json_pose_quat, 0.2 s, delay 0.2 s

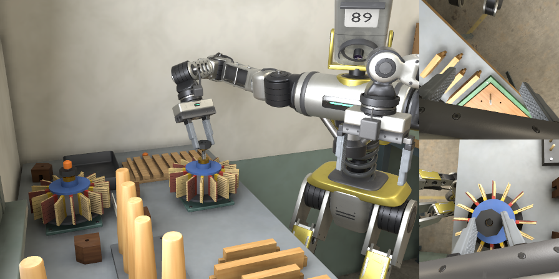R 282 -330 174, 15 46 -88, 95 -32 -1, 40. L 369 164 247, 0 0 -100, 0 100 0, 110. Base. Camera 1191 406 585, -74 -58 -32, -62 79 0
{"right": {"position": [0.282, -0.330, 0.174], "rotation": [0.147, -0.788, -0.563, -0.200], "gripper": 0.040}, "left": {"position": [0.369, 0.164, 0.247], "rotation": [0.000, -0.001, 1.000, 0.000], "gripper": 0.110}, "base": [0.000, 0.000, 0.000]}

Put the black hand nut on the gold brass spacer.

{"right": {"position": [0.282, -0.330, 0.166], "rotation": [0.146, -0.789, -0.563, -0.199], "gripper": 0.030}}
